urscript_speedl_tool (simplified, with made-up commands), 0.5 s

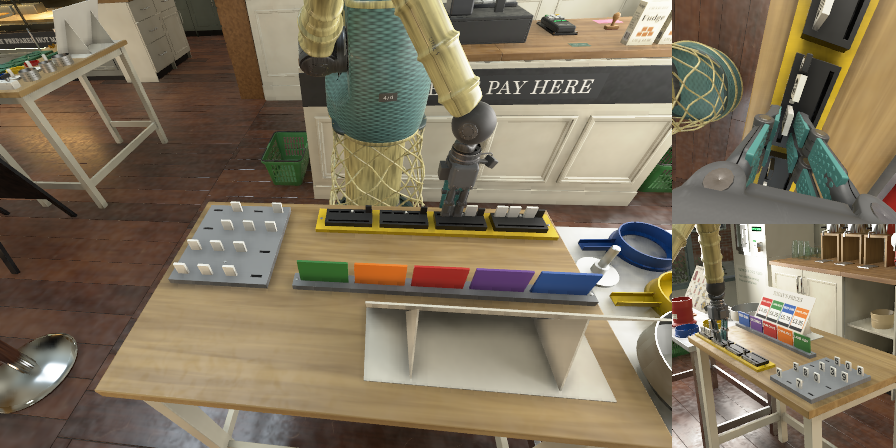R 269 555 628, -1 100 1, -11 1 -99, 20. Base. Camera 1408, -4 69 72, 100 6 0

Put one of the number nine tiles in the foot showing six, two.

speedl(in_tool([-0.074, 0.016, -0.089, 0.00, 0.00, 0.00]), a=5)
rq_move(201)
set_base([0.000, 0.000, 0.000])
